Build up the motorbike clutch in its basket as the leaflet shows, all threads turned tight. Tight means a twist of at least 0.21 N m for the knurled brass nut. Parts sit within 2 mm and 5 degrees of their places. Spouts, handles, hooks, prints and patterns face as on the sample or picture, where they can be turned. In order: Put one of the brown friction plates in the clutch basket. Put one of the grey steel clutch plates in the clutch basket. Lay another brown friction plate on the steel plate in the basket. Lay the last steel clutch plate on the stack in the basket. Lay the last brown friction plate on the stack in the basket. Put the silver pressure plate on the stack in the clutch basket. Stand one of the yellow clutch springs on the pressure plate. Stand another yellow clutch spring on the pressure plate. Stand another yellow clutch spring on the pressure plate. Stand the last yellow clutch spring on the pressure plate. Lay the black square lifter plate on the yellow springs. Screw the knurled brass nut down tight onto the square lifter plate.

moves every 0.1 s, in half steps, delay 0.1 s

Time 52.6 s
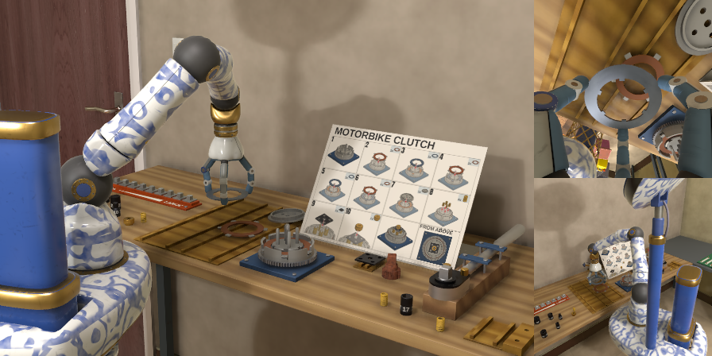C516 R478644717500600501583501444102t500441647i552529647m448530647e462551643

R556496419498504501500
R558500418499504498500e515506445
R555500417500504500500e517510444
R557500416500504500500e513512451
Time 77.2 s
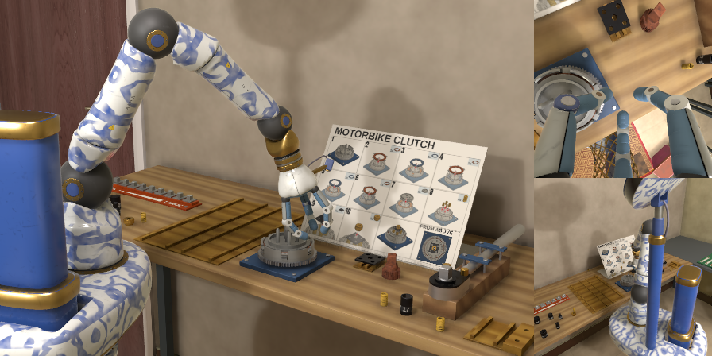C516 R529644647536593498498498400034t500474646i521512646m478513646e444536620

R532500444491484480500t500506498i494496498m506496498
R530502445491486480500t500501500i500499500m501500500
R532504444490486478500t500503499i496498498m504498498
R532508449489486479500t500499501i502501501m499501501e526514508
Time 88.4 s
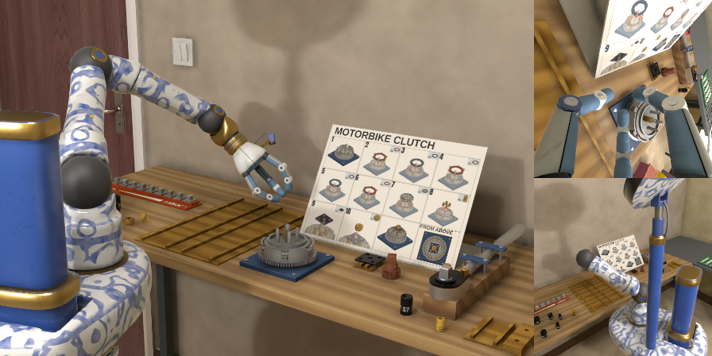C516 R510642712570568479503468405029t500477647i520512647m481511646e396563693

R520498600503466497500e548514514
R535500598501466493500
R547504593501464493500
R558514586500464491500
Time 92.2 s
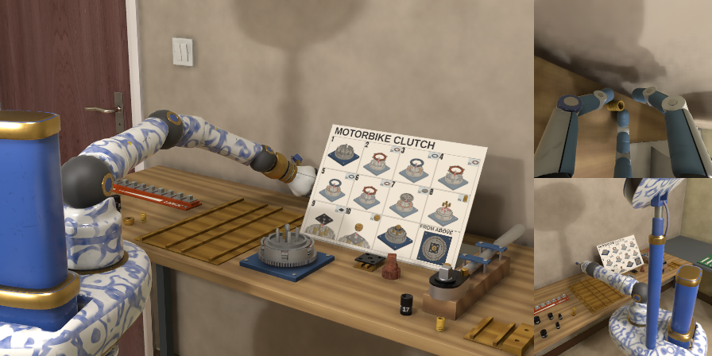C516 R546666772578553533558458430028t500478647i519511647m481511646e435601703

Rt500505500i495497500m505497500
Rt500502499i498498499m503498499
Rt500504498i495497498m505497498
hold
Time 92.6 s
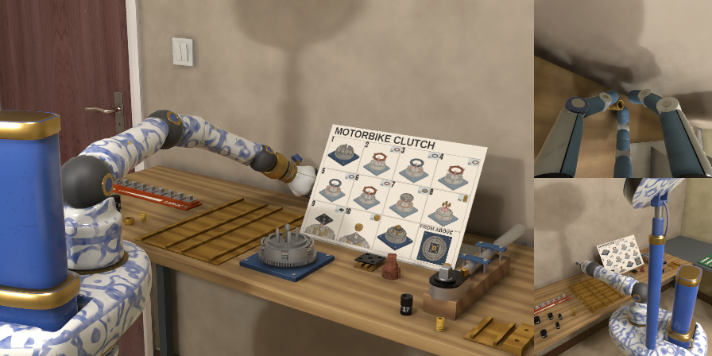C516 R546666772578553533558458430017t500484647i514508647m485509647e435601703

Rt500504499m504497498
hold
hold
Rm503496498
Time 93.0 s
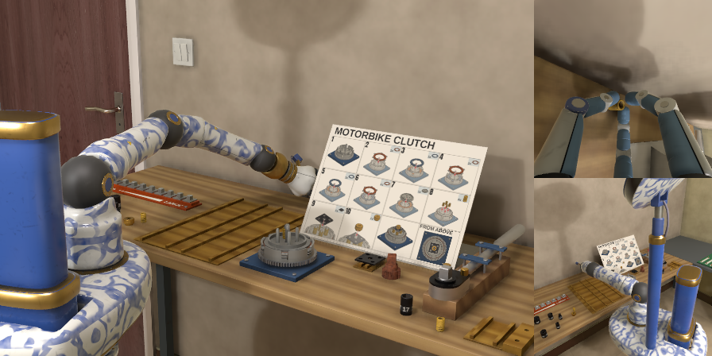C516 R546666772578553533558458430012t500486646i510506645m486509646e435601703

R497498497
R497488497
R493474494500502500500
R485452487499508503500
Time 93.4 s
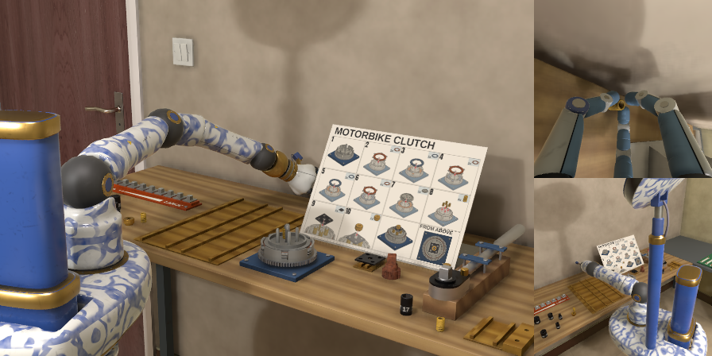C516 R546664772578553532558458430012t500485647i510506645m486509646e436600703

R477434477498514505500
R462430458499518507500
R450436441499520507500
R442442432498520505500
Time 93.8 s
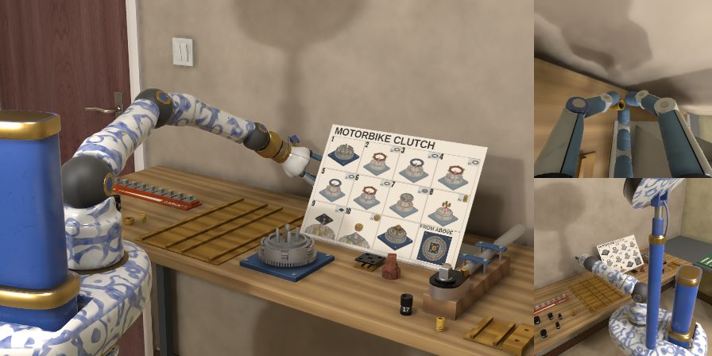C516 R539649764579557523551460424012t500485647i510506645m486509646e426584702

R440448428497522503500e452440486
R438456424497522503500e452448484
R437466421499522503500e448460486
R433480418499524503500
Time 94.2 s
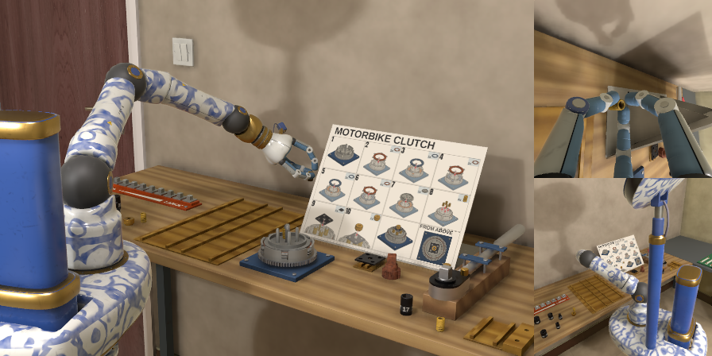C516 R528640750580559512541461418012t500485647i510506645m486509646e415573699

R434492415496524502500
R443498409496522502500
R450502406497522499500
R459502402497524499500m502495498
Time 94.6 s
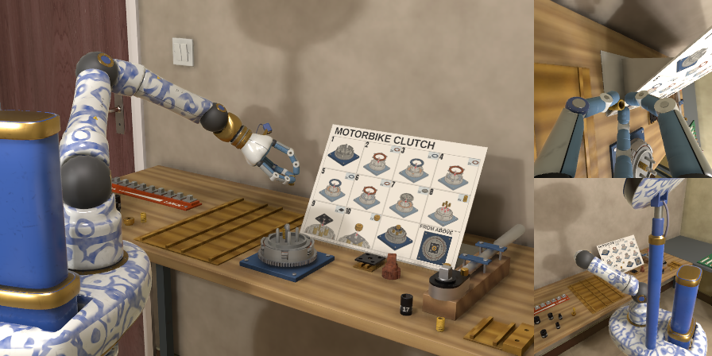C516 R514638728580560497527460412012t500485647i510506645m486509646e396565695

R466502399497524499500
R474502396497524497500
R480502395497522497500
R485502395498522495500e500500500
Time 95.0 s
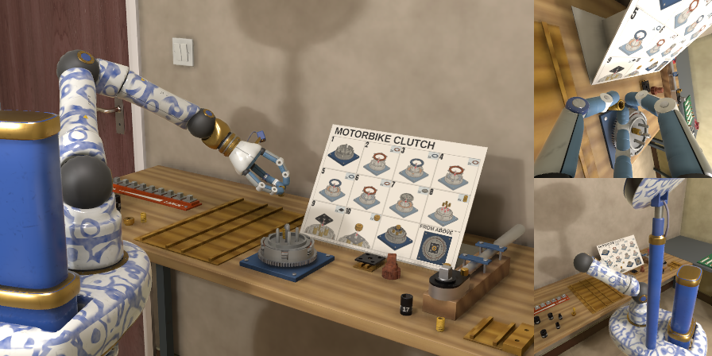C516 R509638706579559483512459410013t500485647i510506645m485508646e387564692

R491500395498522495500e504504505
R493500394498522495500e508510509
R494502396498520495500
R493504405497518493500
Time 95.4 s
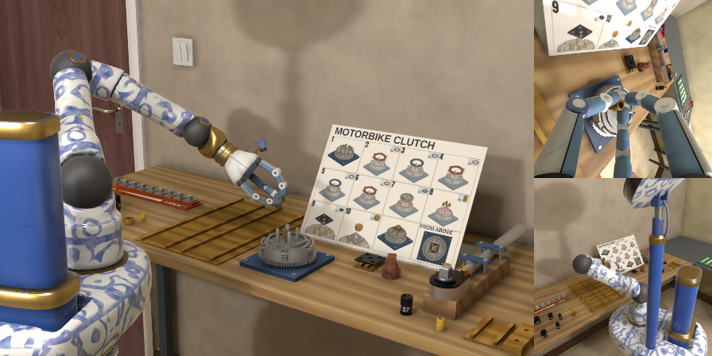C516 R508638682578555471496458409013t500485647i510506645m485508646e385565692

R494504417497516493500
R494504441498512495500
R495504463499508498500
R496502482
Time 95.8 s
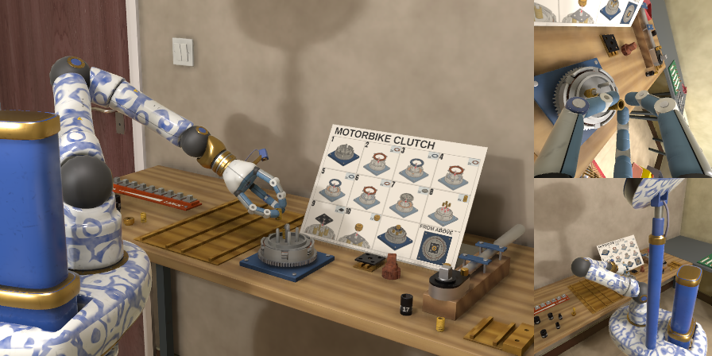C516 R508639669577552463487457411013t500485647i510506645m485508646e384568694

R498502495499502498500
hold
hold
hold
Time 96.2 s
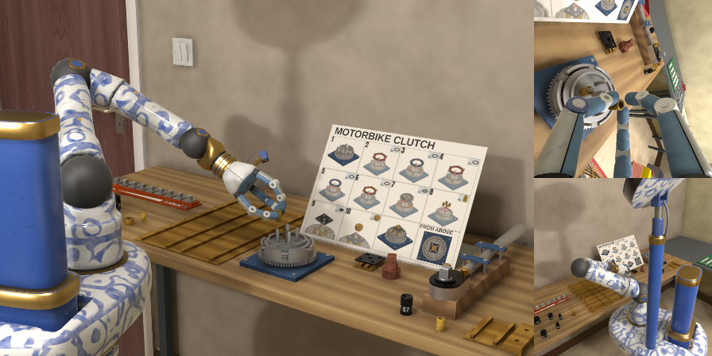C516 R508639668577552463486457411013t500485647i510506645m485508646e384569695

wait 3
R497500499
hold
hold
R496510500
R495520502
R495524502
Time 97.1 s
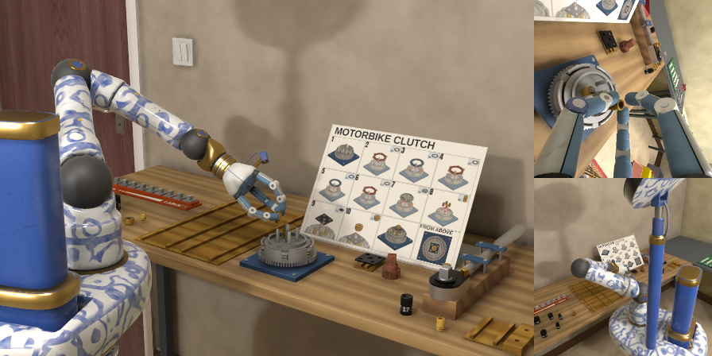C516 R508641669577552462486457411013t500485647i510506645m485508646e384571696

R496524500
R495526498
R496528500
R497526499
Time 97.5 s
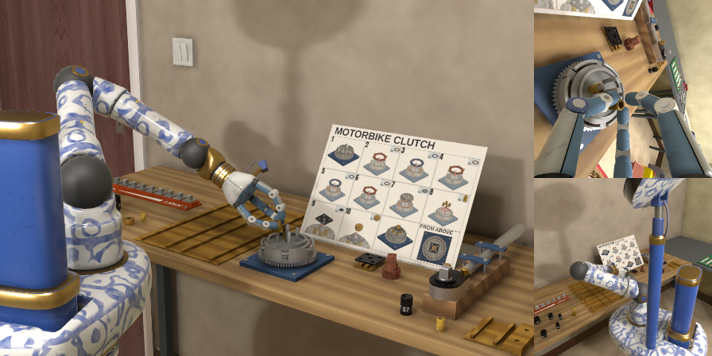C516 R508646669577552462486456411013t500485647i510506645m485508646e385574698

R497522499t500502499m502497499
R497514499t500501500m501499500
Rt500499500i501500500m499500500
Rt500498500i501501500m499500500
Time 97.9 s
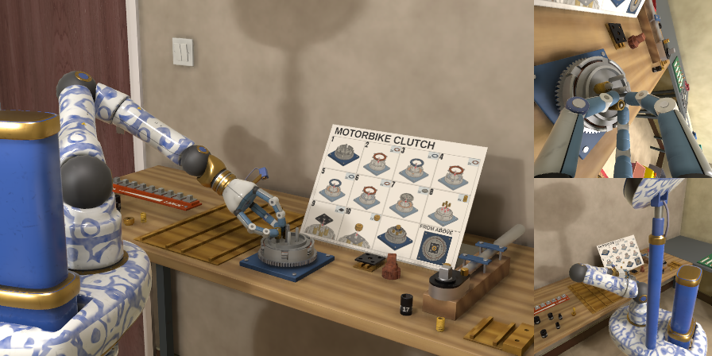C516 R508650669577552462486457411014t500485647i510506645m485509647e386578700

Rt500498500i502501500m498500499
Rt500497500i503502500m498501499
Rt500494500i506503501m495502500
Rt500495500i506503501m496502500
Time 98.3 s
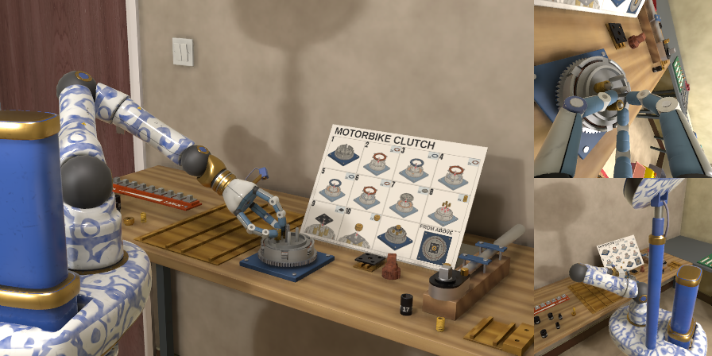C516 R508650669577552463486457411018t500482647i513507645m483510646e386578700

Ri505503501m498501500
Rt500496500m501500500
R497500499t500496501
R497496499t500496501
